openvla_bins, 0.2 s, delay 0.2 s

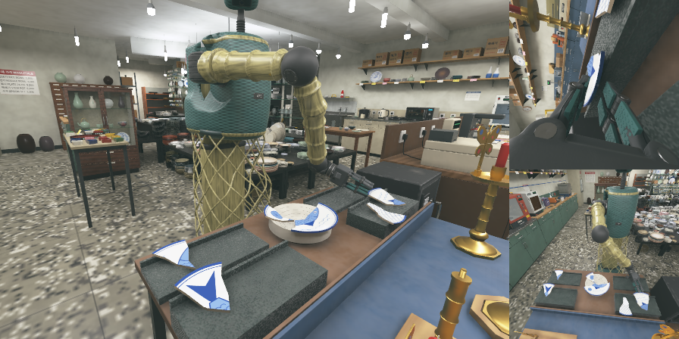R 475 80 1015, 80 47 -36, -26 82 51, 27. Base. Camera 1213, 2 -96 -28

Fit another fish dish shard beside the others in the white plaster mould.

131 130 127 128 128 128 61 128 128 128
